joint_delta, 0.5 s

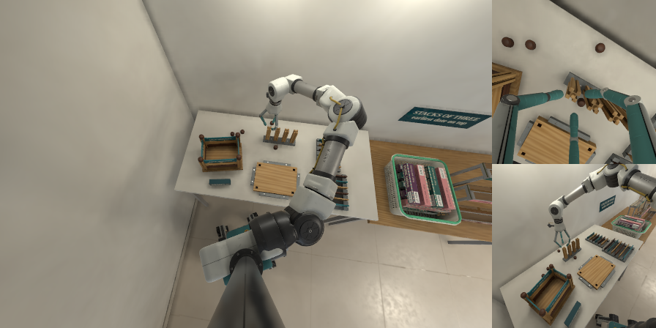R joints -63 134 32 73 -58 62 -53, 599 -385 182, 0 0 -100, -47 -88 0, 44, tips 0 -28 199, 24 14 200, -25 14 200. Torso joints 453. Base. Camera 35 -30 1133, 36 -13 -92, -34 -94 0

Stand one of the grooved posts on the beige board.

R459513494487508461497501t500500500i500500500m500500500 B500500500
